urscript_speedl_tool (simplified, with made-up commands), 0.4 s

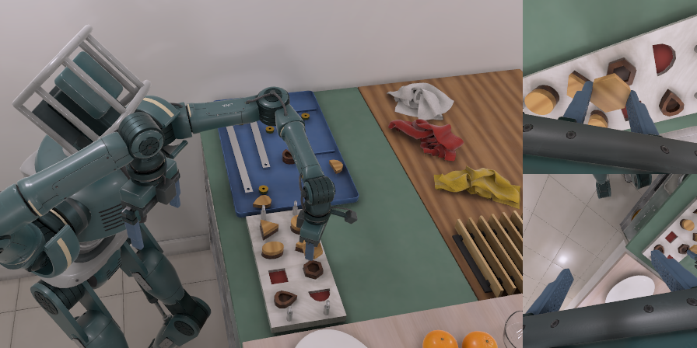R -195 797 727, 0 100 0, 47 0 88, 110. L 139 1140 948, 0 100 0, -36 0 -93, 46. Base. Camera 1239, 0 68 73, 100 0 0

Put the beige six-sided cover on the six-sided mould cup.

right: speedl(in_tool([0.000, 0.000, 0.000, 0.00, 0.00, 0.00]), a=5)
right: rq_move(0)
left: speedl(in_tool([0.021, 0.035, 0.057, 0.01, 0.00, -0.06]), a=5)
left: rq_move(170)
set_base([0.000, 0.000, 0.000])
